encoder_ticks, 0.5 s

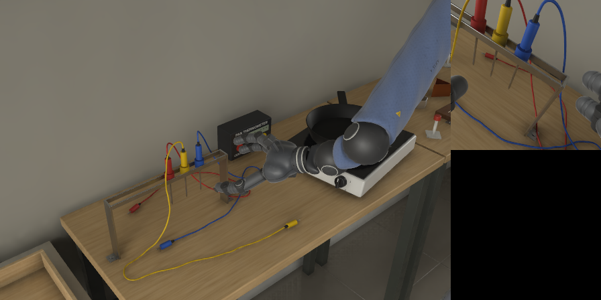R joints 156 20 -119 139 -67 -25 -85, 680 -31 1040, 92 7 -37, 19 -94 27, 118, tips 0 -73 177, 15 69 178, -15 67 178. Torso joints 344. Base. Camera 127 800 1727, 48 -69 -54, -83 -56 -1
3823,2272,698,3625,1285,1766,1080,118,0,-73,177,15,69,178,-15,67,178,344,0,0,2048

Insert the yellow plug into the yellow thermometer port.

3783,2363,784,3596,1285,2041,800,82,0,-58,177,15,46,177,-15,44,173,344,0,0,2048
